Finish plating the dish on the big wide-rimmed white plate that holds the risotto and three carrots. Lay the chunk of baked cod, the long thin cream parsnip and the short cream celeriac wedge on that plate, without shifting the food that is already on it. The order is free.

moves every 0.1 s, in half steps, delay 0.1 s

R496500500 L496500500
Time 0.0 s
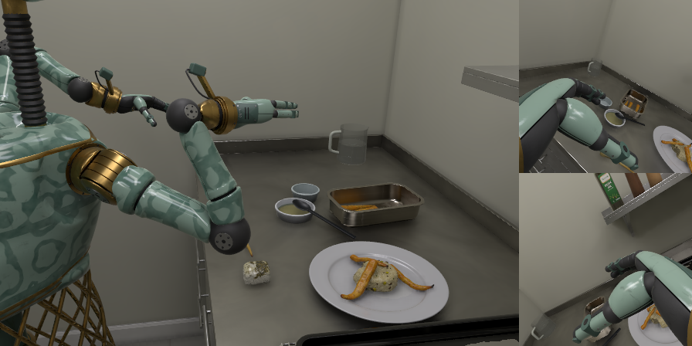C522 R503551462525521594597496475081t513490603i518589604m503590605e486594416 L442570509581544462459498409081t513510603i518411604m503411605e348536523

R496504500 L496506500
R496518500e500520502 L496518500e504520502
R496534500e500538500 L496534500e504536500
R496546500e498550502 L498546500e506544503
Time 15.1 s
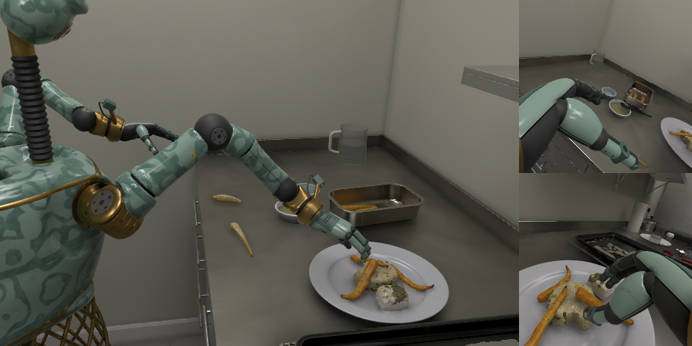C522 R551626459556581519554482418042t513512605i518566606m503566605e476561453 L442588509581545462459498409081t513510603i518411604m503411605e348554523

R448494561500462504500t500503500i500497500m500498500
R448494561500462502500t499500500i499500500m500500499
R448496561502462502500t500499500m500500499
R450498561502462502500t500499500i500501500m500501500
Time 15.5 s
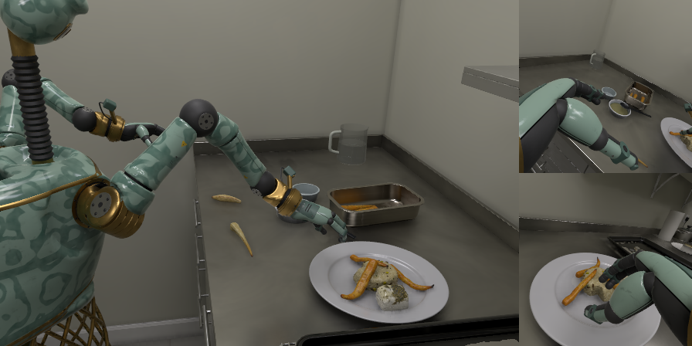C522 R540625474547582534576484437037t513514605i518564606m503564605e469555454 L442588509581545462459498409081t513510603i518411604m503411605e348554523

R450498561502462502500
R450500561500462502500
R452500562500460502500
R452500564502460502500
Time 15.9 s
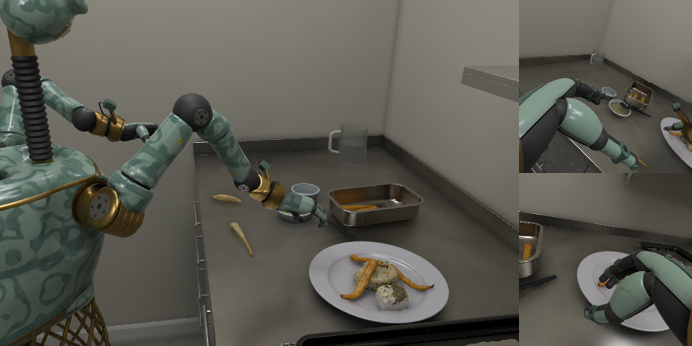C522 R529625488534582546591485461039t513514605i518565606m503565605e466552453 L442588509581545462459498409081t513510603i518411604m503411605e348554523

R450500563502462502500
R450502561502462502500
R452502562500462502500
R452504562500462502500
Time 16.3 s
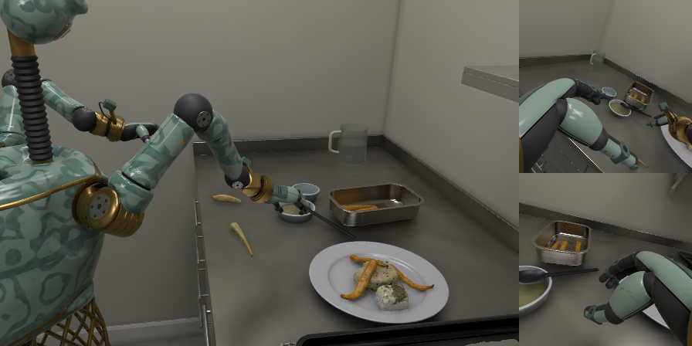C522 R518625503518582554598486489039t513514605i518565606m503565605e467551452 L442588509581545462459498409081t513510603i518411604m503411605e348554523

R452504564502462502500
R452504564502462502500
R452504564502462502500
R452506564502462502500
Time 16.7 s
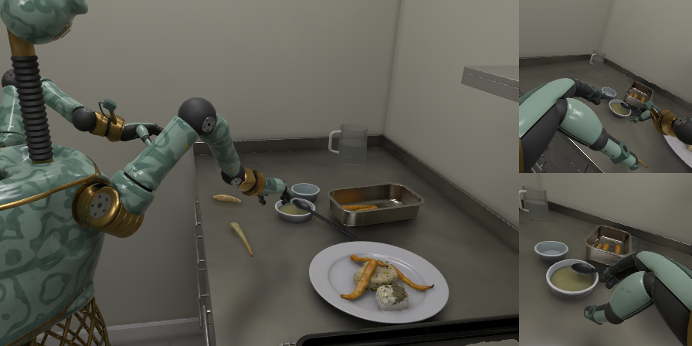C522 R507626518500582557598488518039t513514605i518565606m503565605e469554453 L442588509581545462459498409081t513510603i518411604m503411605e348554523

R452506564502462502500
R452508564502462502500
R452508564502462502500
R452508564500460500500
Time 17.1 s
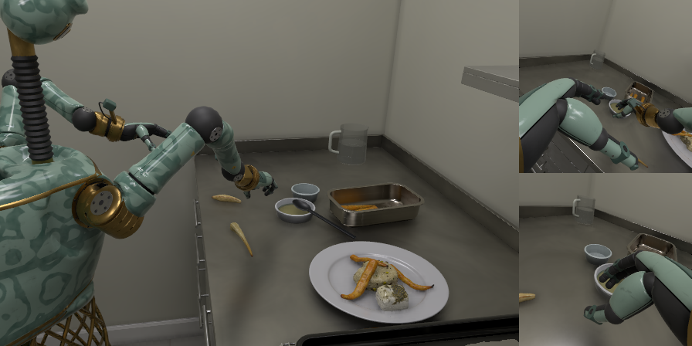C522 R496628532483582555589489545039t513514605i518565606m503565605e471559457 L442588509581545462459498409081t513510603i518411604m503411605e348554523

R452510564500460502500
R452512564502462502500
R452514564502464502500
R452514562502468502500
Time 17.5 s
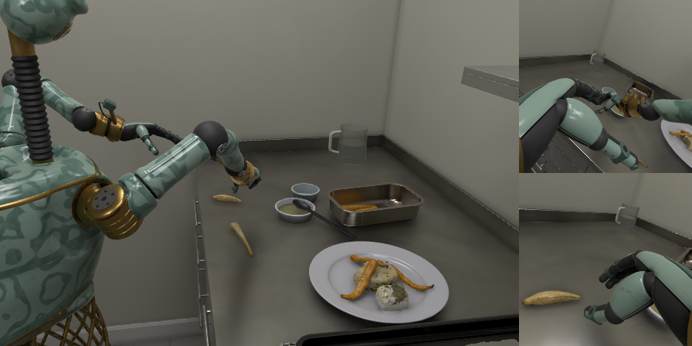C522 R486630547467582547572490569039t513514605i518565606m503565605e473568463 L442588509581545462459498409081t513510603i518411604m503411605e348554523

R459512548502480502500
R468510535502490500500
R480506516
R492502501
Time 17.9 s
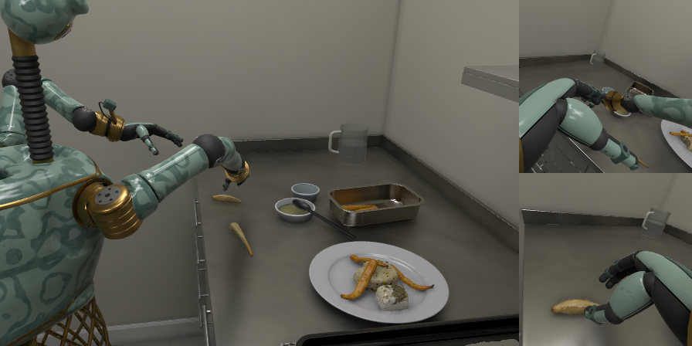C522 R478633557460581542562490578039t513514605i518565606m503565605e471577470 L442588509581545462459498409081t513510603i518411604m503411605e348554523

hold
hold
hold
hold
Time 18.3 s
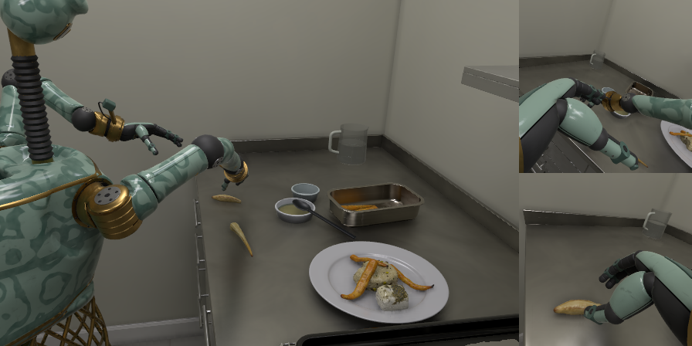C522 R478633557460581543562489578039t513514605i518565606m503565605e470577471 L442588509581544462459498409081t513510603i518411604m503411605e348554523

R500500496
R502500496
R503500494
hold
hold
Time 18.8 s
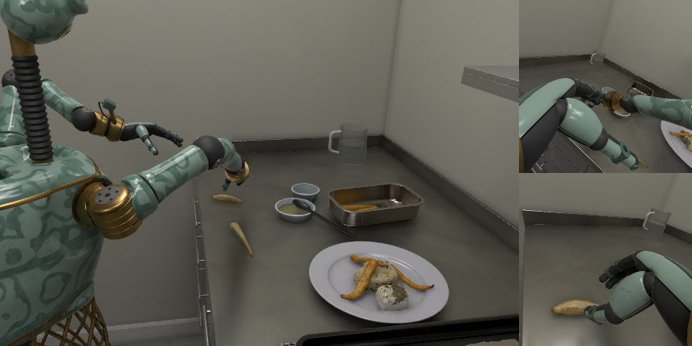C522 R478633557460581543562489578039t513514605i518565606m503565605e471578471 L442588509581544462459498409081t513510603i518411604m503411605e348554523

hold
R491516507500488500500t500499500i500501500m500501500
R486534515500476500500
R482544516500478500500
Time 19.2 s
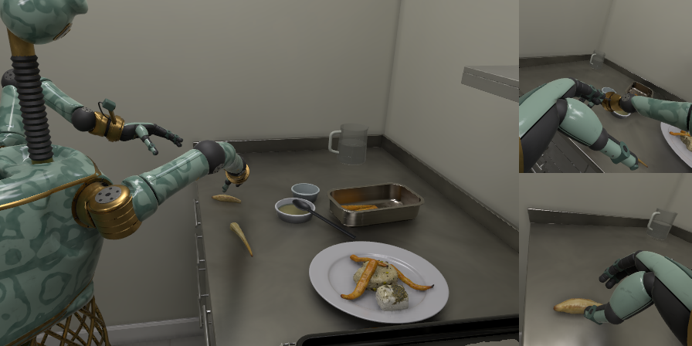C522 R477636558458581540557489581039t513513605i518565606m503565605e471581471 L442588509581544462459498409081t513510603i518411604m503411605e348554523

R479546514500484500500
R479538508500490500500
R484526502
R490512497
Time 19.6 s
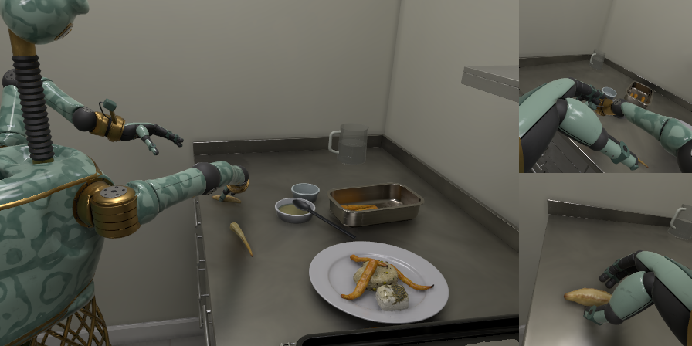C522 R474645562454581535548490587040t512513605i518566606m503566605e468595476 L442588509581545462459498409081t513510603i518411604m503411605e348554523

R495502493
hold
Rt500505500i500495500m500496500
Rt500512500i500487500m500488500
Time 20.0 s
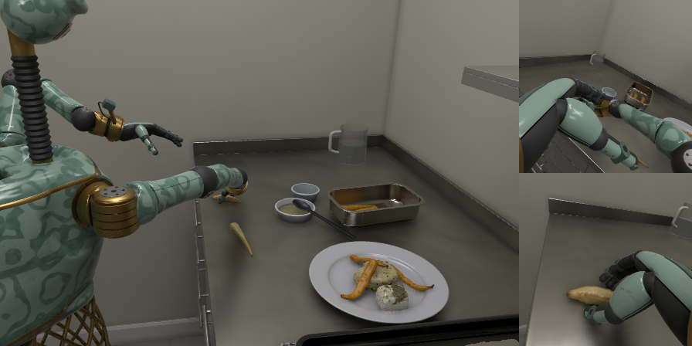C522 R473646562454581535548490587040t513513605i518566606m503566605e466597477 L442588509581544462459498409081t513510603i518411604m503411605e348554523

Rt500512500m500488500
Rt500512500i500487500m500488500
R497500492t500505500i500493500m500494500
Rt500500499i500498499m500499499
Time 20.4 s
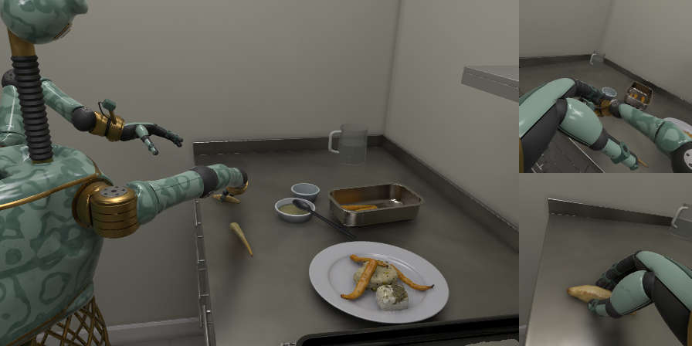C522 R473646562454581535548490587018t513523605i518553606m503555606e466597477 L442588509581544462459498409081t513510603i518411604m503411605e348554523

Rt500505498i499496498m500499499
Rt500509497i499495498m500498499
Rm500498499
R497494492i500494498m500497499
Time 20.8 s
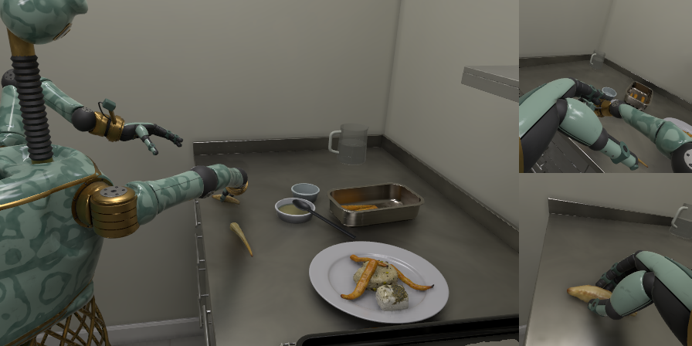C522 R473646562454581535548490587017t513524604i518553606m504555605e466597476 L442588509581544462459498409081t513510603i518411604m503411605e348554523

R497484494
R499470492t501506498i500495498
R499456490t501505499i500497499
R502446484
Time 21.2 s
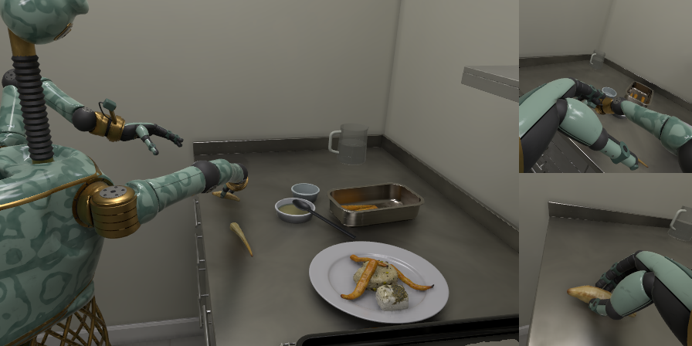C522 R474642562454581535548490587016t513524604i518551605m503554605e467594476 L442588509581544462459498409081t513510603i518411604m503411605e348554523

R504444480m500498500
R504464482
hold
hold
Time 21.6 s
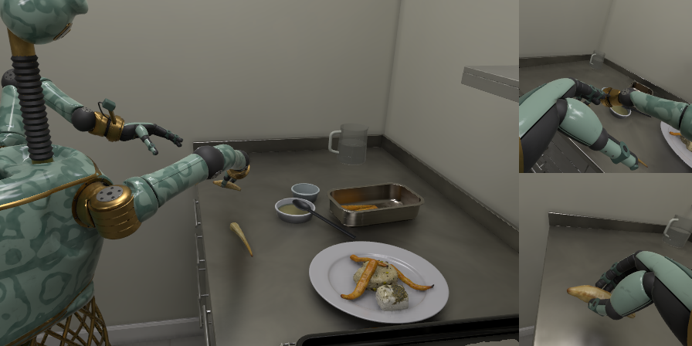C522 R475632560454581535548490587016t513524604i518552605m503554605e470584473 L442588509581544462459498409081t513510603i518411604m503411605e348554523

hold
hold
R496498496
R504496484500504500500
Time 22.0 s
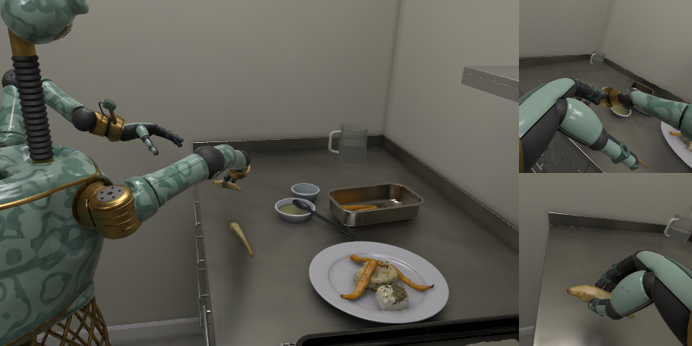C522 R475633560454581535548490587016t513524604i518552605m503554606e470584473 L442588509581544462459498409081t513510603i518411604m503411605e348554523

R516494463500514498500
R530492443500524498500
R539490427500530498500
R544490420498536496500
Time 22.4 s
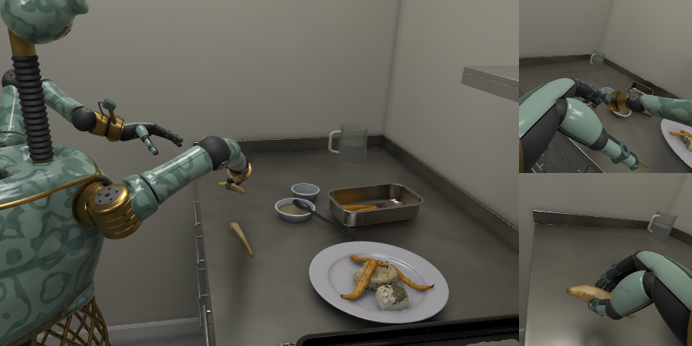C522 R480632552459582541559489580016t513524604i518552605m503554606e474577467 L442588509581544462459498409081t513510603i518411604m503411605e348554523

R544492420498538496500t500507498i499496499
R544494422498538496500m500497499
R544494424498538496500t501508498
R546494424498538496500i500495499
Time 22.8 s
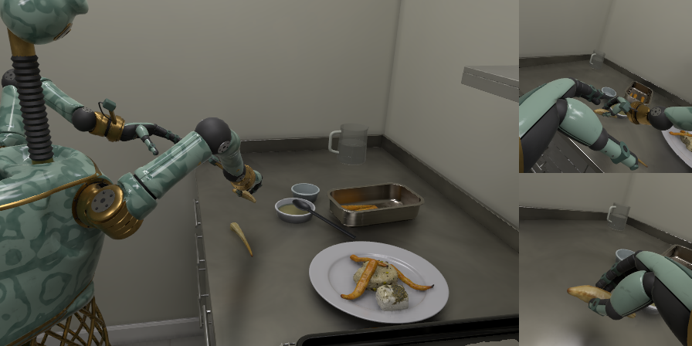C522 R490630535475583550579487560016t513524604i517552605m503554606e475564457 L442588509581544462459498409081t513510603i518411604m503411605e348554523

R546496424496538496500
R544496424496538498500
R544496424498538496500
R543496426498538496500
